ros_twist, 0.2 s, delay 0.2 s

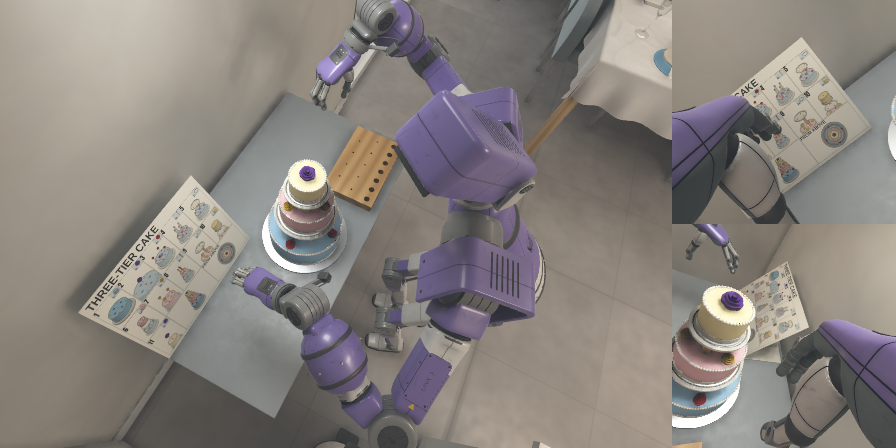R 417 -251 1154, 0 0 -100, 71 71 0, 52, tips 15 14 125, 24 80 125, 6 81 126, -10 40 66. L 478 220 973, 17 -6 -98, -92 35 -18, 96, tips 15 18 120, 21 -110 122, 4 -111 123, -13 -112 119. Base. Camera 325 461 1901, 1 -44 -90, -98 -20 8

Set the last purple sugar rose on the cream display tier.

right_twist: {linear: {x: 0.000, y: 0.000, z: 0.000}, angular: {x: 0.02, y: 0.00, z: -0.01}}
right_gripper: {position: 0.052}
right_thumb: {thumb_x: 0.000, thumb_y: 0.000, thumb_z: 0.000}
right_index: {index_x: 0.000, index_y: 0.000, index_z: 0.000}
right_middle: {middle_x: 0.000, middle_y: 0.000, middle_z: 0.000}
right_ring: {ring_x: 0.000, ring_y: 0.000, ring_z: 0.000}
left_twist: {linear: {x: 0.000, y: 0.000, z: 0.000}, angular: {x: 0.00, y: 0.00, z: 0.00}}
left_gripper: {position: 0.096}
left_thumb: {thumb_x: 0.000, thumb_y: 0.000, thumb_z: 0.000}
left_index: {index_x: 0.000, index_y: 0.000, index_z: 0.000}
left_middle: {middle_x: 0.000, middle_y: 0.000, middle_z: 0.000}
left_ring: {ring_x: 0.000, ring_y: 0.000, ring_z: 0.000}
cmd_vel: {linear: {x: 0.000, y: 0.000}, angular: {z: 0.00}}
